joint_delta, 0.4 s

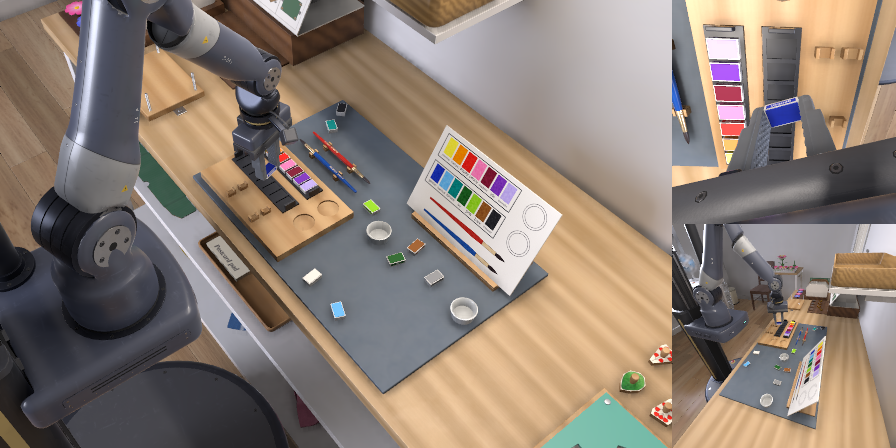R joints -16 33 106 0 40 87, 417 105 88, 1 0 -100, -94 -34 -1, 29. Torso joints 512. Base. Camera -35 -754 1056, 37 53 -76, 81 -59 -1

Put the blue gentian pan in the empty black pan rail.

R375568432503499795494 B500500500
